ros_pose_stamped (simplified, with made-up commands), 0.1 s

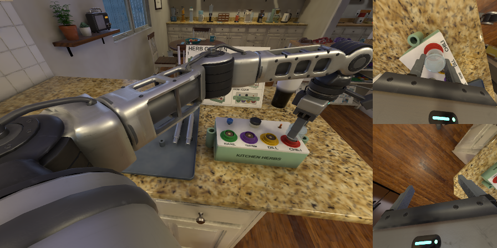R 380 -320 340, 0 0 -100, 0 100 0, 110. L 570 64 136, -1 1 -100, -100 9 1, 46. Base. Head 46 40. Camera 99 61 436, 53 55 -64, 72 -69 0
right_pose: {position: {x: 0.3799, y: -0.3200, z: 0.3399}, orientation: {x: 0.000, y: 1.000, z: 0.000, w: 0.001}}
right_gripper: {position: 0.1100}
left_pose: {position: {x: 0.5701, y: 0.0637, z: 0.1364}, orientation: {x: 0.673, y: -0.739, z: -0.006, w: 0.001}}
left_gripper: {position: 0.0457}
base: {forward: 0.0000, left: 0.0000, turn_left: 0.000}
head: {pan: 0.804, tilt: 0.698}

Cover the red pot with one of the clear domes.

right_pose: {position: {x: 0.3798, y: -0.3195, z: 0.3400}, orientation: {x: 0.000, y: 1.000, z: 0.001, w: 0.001}}
left_pose: {position: {x: 0.5733, y: 0.0631, z: 0.1332}, orientation: {x: 0.673, y: -0.740, z: -0.004, w: -0.001}}
left_gripper: {position: 0.0356}
